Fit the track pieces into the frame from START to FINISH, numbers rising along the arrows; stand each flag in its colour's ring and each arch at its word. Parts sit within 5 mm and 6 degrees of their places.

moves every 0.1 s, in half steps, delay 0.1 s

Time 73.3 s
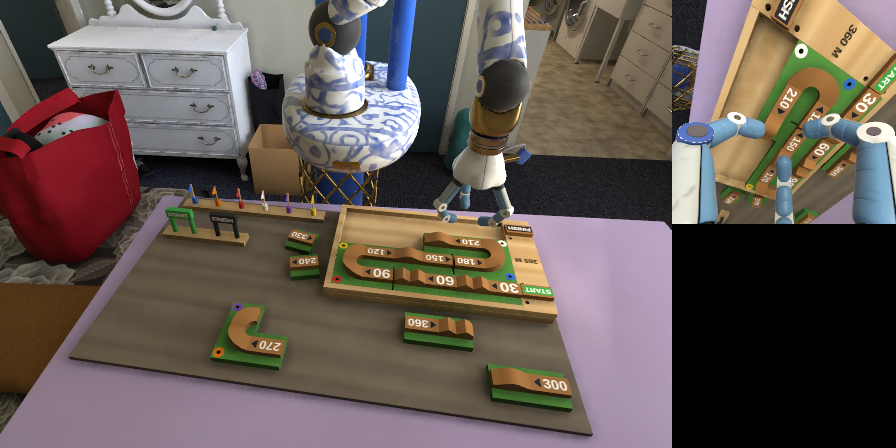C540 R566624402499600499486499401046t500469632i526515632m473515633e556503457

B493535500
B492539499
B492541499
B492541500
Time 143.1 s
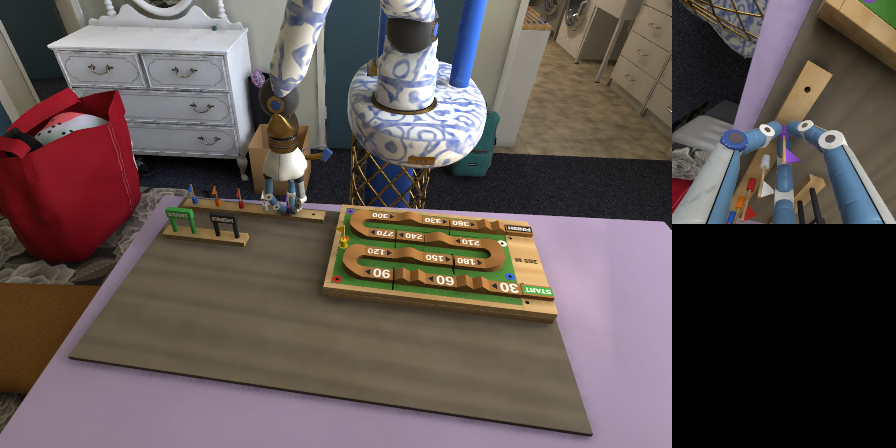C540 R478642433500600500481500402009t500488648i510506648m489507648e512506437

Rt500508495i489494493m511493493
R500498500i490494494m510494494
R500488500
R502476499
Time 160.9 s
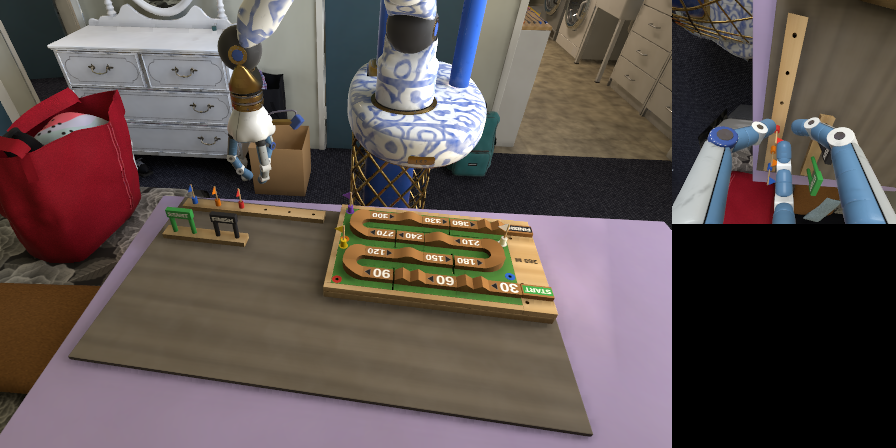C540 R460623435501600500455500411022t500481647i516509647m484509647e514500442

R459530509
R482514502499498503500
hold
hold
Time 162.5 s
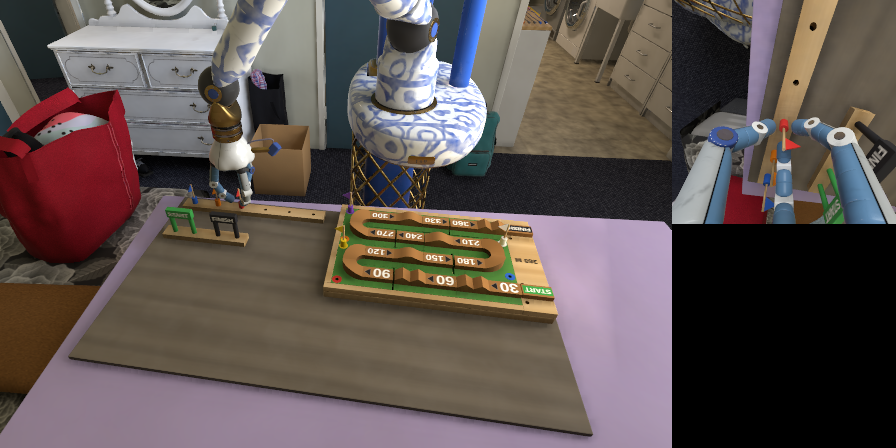C540 R450640437501600500460501408022t500481647i516509647m484509647e500513439

R500512500t500505500i496497500m504498500
R500506500t500505500
Rt500505500i496497500m504497500
Rt500505500i495498500m504497500
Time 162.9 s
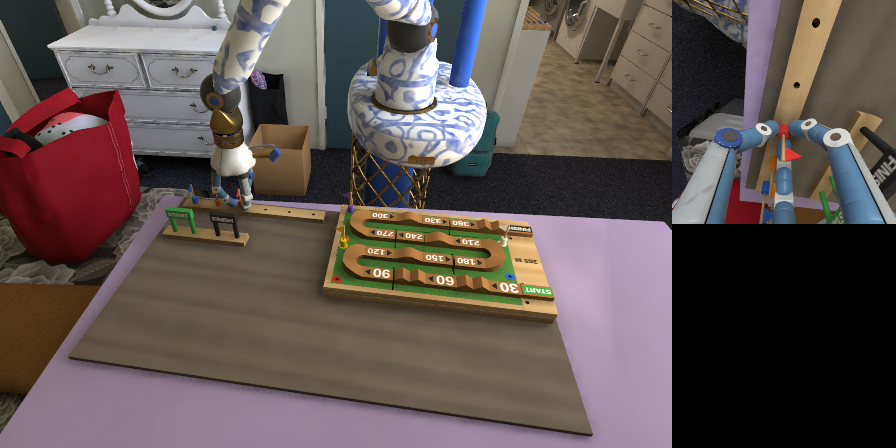C540 R450643437500600500460500408014t500485647i513507647m487508647e498514439

R500500500t500505500i495498500m504497500
Rt500501500i497499500m501500500
Rt500504498i496497497m505498497
Rt500507495i492495494m509495494
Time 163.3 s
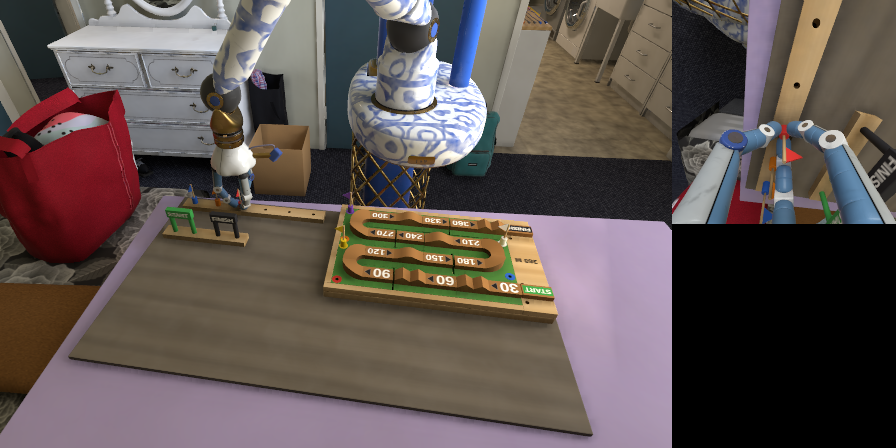C540 R450643437500600500460500408009t500488648i511506648m488506647e498514439

R500498500t500508495i490494493m511494493
R500488500m510494495
R502472499m509495495
R508452493500506500500t500507497i491495495
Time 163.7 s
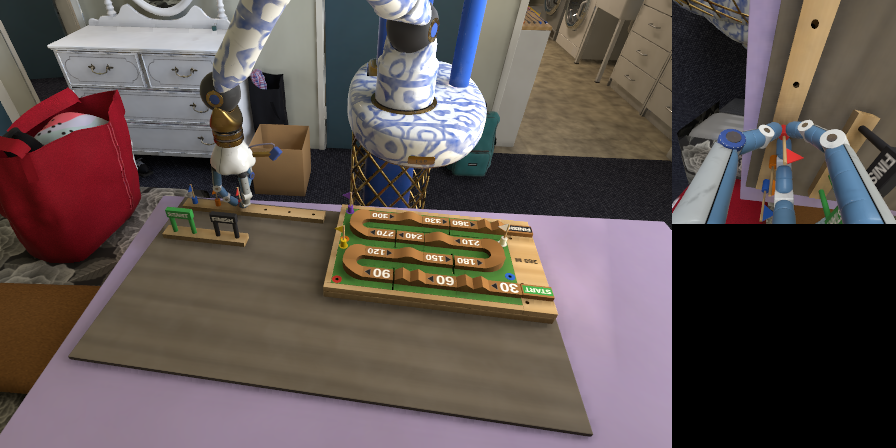C540 R450641437500600500460500408007t500489646i510505646m490506646e499514439

R517440482500514500500
R538450460500528500500
R552468441500544500500e569486467
R571486420499560498500e579500453
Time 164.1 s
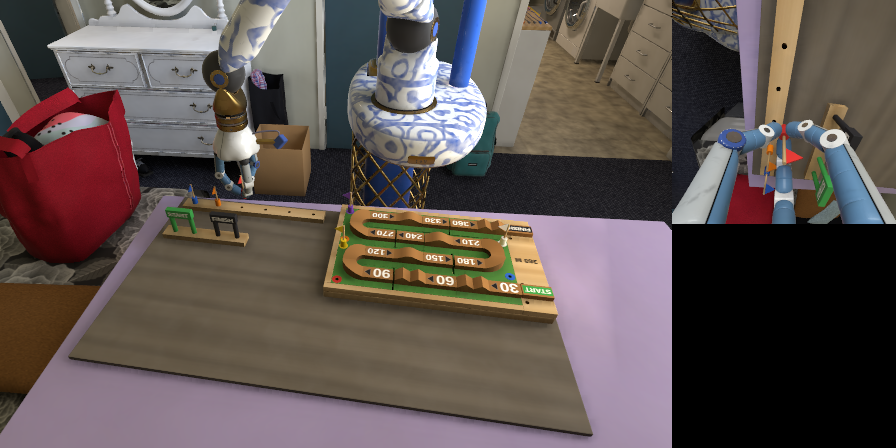C540 R456631432500600500447500415007t500489646i510505646m490506646e507507439

R584496408499570498500
R588500402500574500500
R590500401500576500500
R592500401499576498500
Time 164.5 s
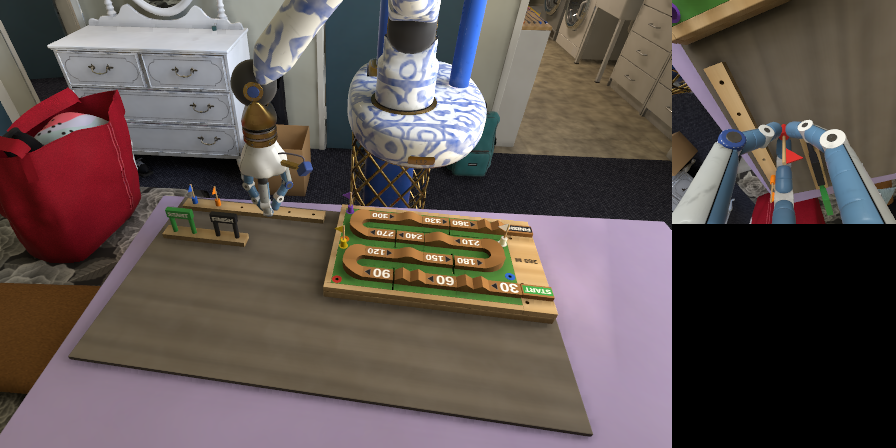C540 R473630413500600500413500451007t500489646i510505646m490506646e525508429

R592500401499576498500
R590500401500576500500
R589502404500574500500e590538473
R578510416498566501500e574542476
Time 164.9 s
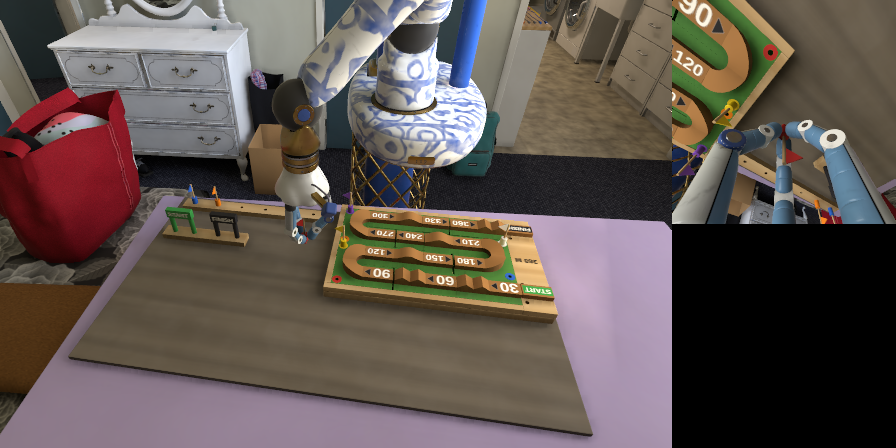C540 R492630393500600501400500503007t500489646i510505646m490506646e545514422

R562520431497554499500e555542480
R543524452497538499500i491496495m508494495e532534483
R526522470499524498500
R512514486
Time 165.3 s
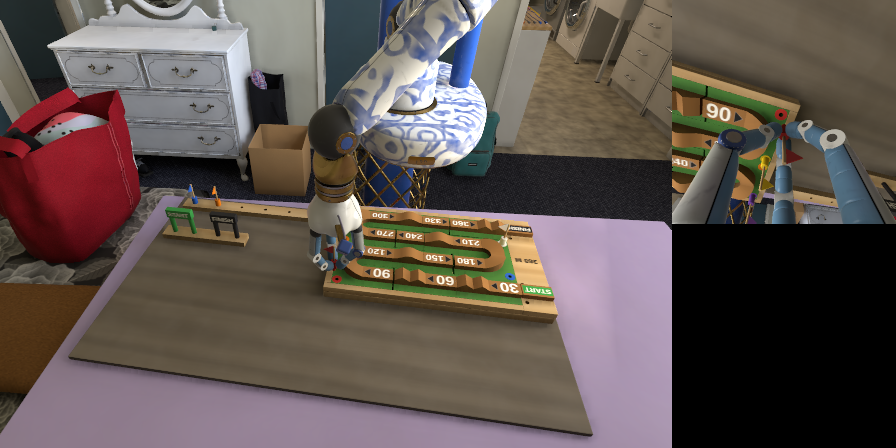C540 R504633380500600501407500537007t500489646i510505646m490506646e557522418

R503504495498504501500
hold
hold
hold
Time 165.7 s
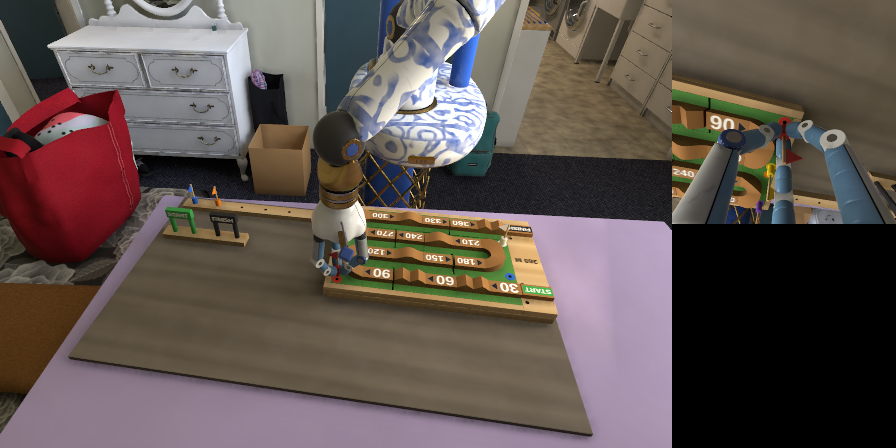C540 R505635379500600500408500540007t500489646i510505646m489506646e558524417

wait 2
R498502501502502499500
R498506501504504499500
R500510500
R500510500
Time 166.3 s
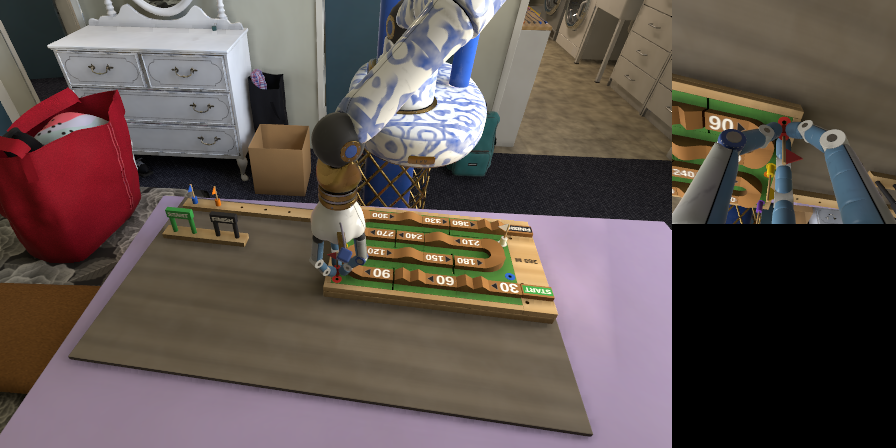C540 R505635379500600501409500541007t500489646i510505646m489506646e558525416

R500510500
R500512500
R500512500
R500512500
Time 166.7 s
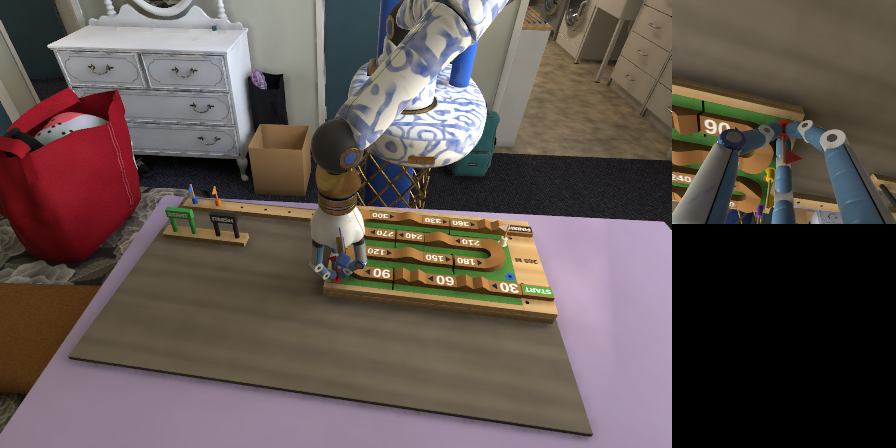C540 R505638379501600502409500542007t500489646i510505646m489506646e558526415

R500508500
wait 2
Rt500505498i494497497m506496497
R500500500t500502499i498499499m502499499
Rt500499500i501500500m499500500
Rt500498500i501501500m499501500
R500498500t500498500i502501500m498501500
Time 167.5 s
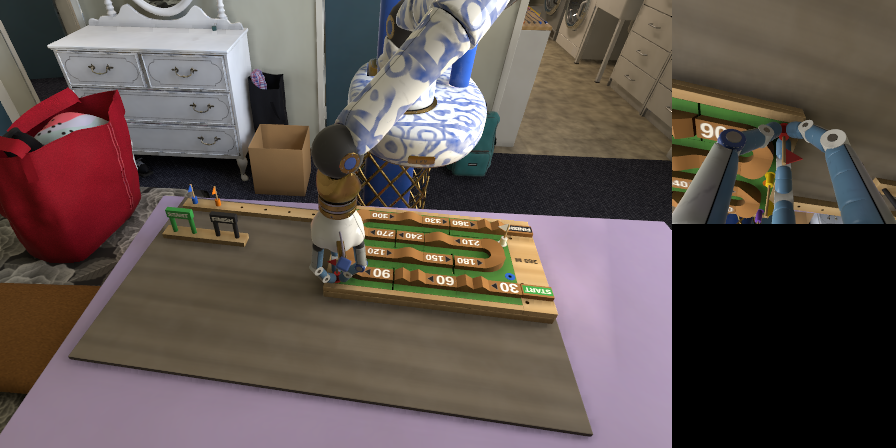C540 R505639379501600502409500542010t500487647i511506646m488506646e557527415

R500496500t500497500i502501500m498501500
R500486500t500495500i504503500m496503500
R500472500
R500448500i503502500
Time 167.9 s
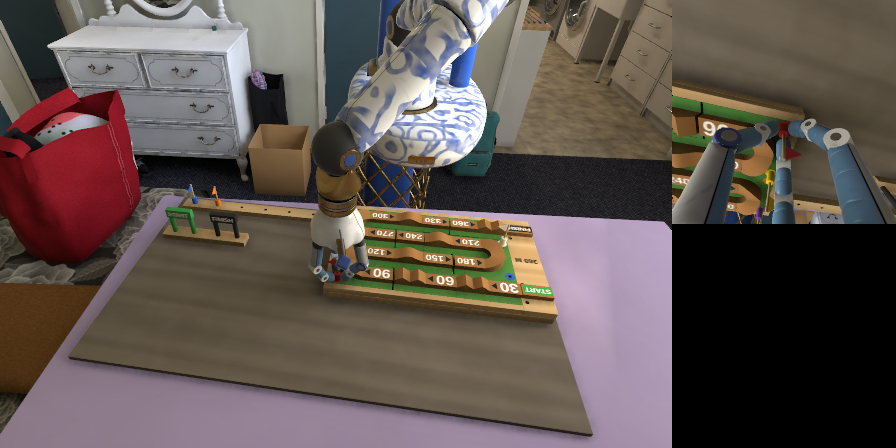C540 R505637379501600502409500542017t500483647i514508646m486508646e557526415

R499428503t500498500i503502500m498501500
R492424507500498500500t500493500i507504500m494503500
R482436514500492500500t500492500i508504500m493504500
R463460529502484499500t500493500e485476513
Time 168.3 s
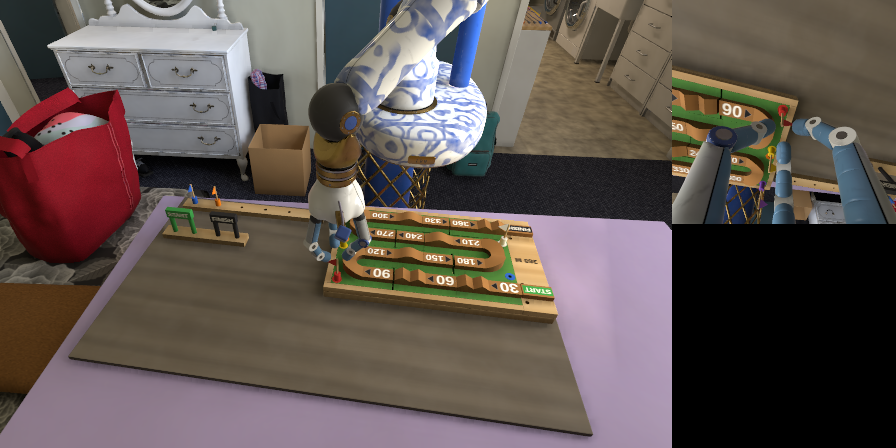C540 R504623380500600501409500540027t500478647i518511646m482510646e559518420

R443480544503474501500
R422494559500466500500
R408498572500458500500
R400500579500454500500
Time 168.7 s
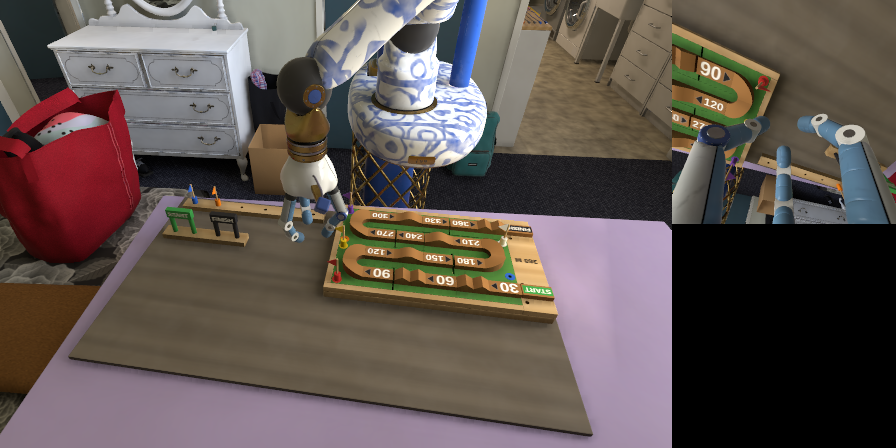C540 R491620390500600501402500521038t500473647i523513646m477513646e552513422

R398500582501454502500
R398500582500454500500e419492516
R396500582500454500500
R398500580500454500500
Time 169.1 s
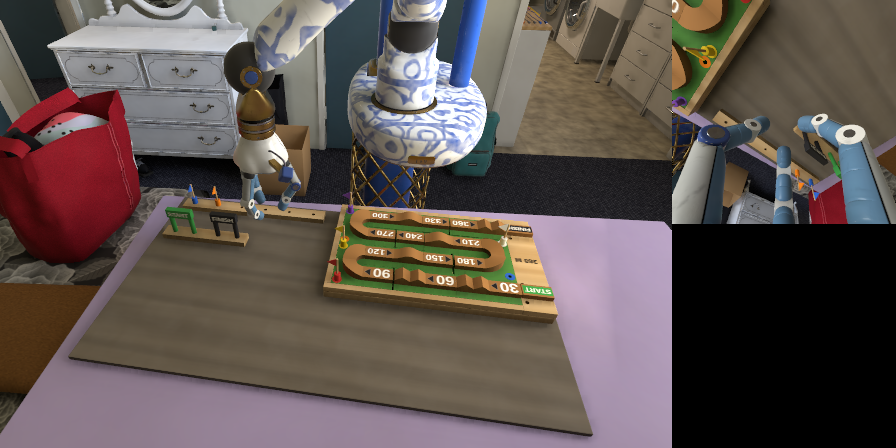C540 R469620406500600501401500487038t500473647i523513646m477513646e534510425

R398498580501454502500
R396498582501452502500
R398500582500452500500
R398508581500454500500
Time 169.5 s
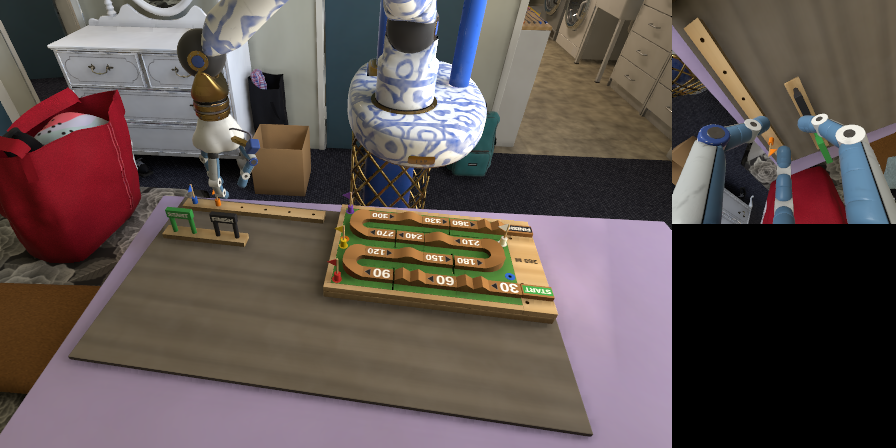C540 R447620422500600500411500455038t500473647i523513646m477513646e516510431

R401518578501456502500e416532534
R415534568501460502500
R432546556500468500500
R452540539500478500500
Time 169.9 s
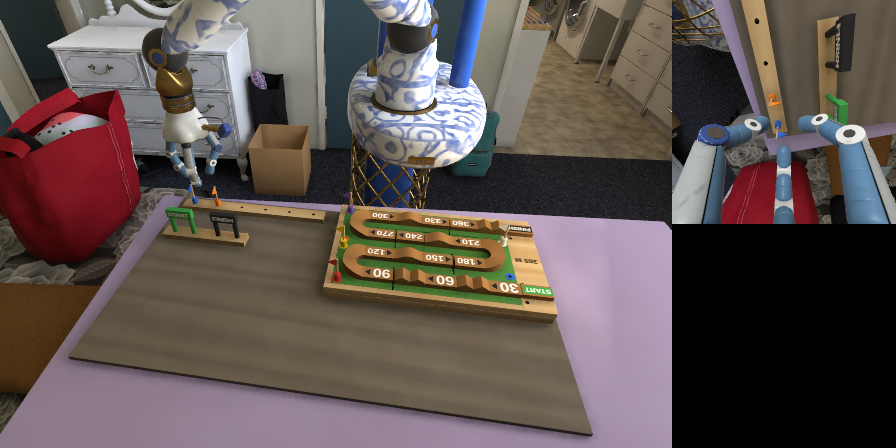C540 R428625437501600500428501431038t500473647i523513646m477513646e498516438

R470528524501486502500
R486514509
hold
hold
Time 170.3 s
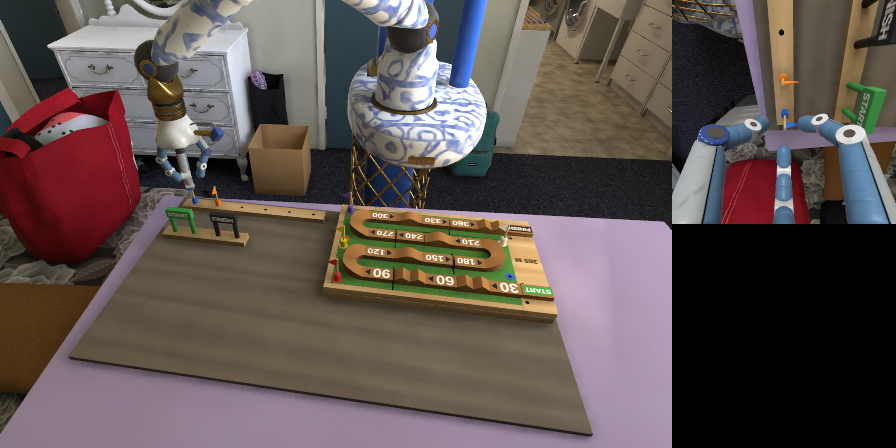C540 R422630441501600501434501424038t500473647i524513646m477513646e490522441

R502498499
hold
hold
R500506500
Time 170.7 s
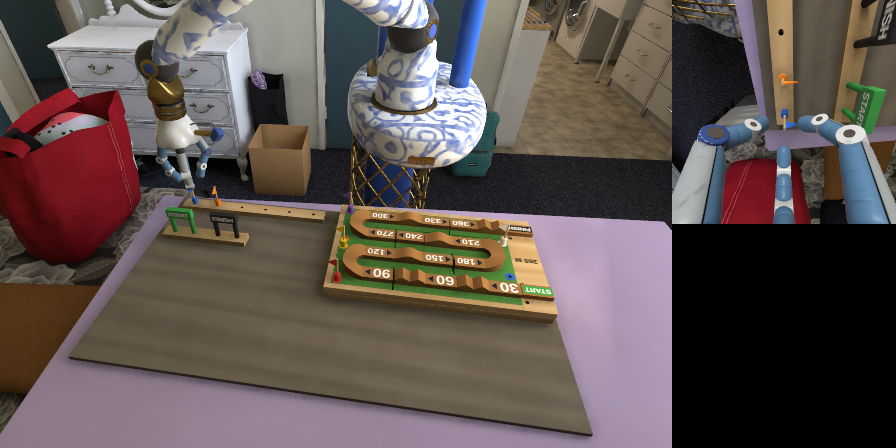C540 R423630441500600501434501425038t500473647i524513646m477513646e490522441

R499516498
R499530498
R500538500498500501500
R501542502
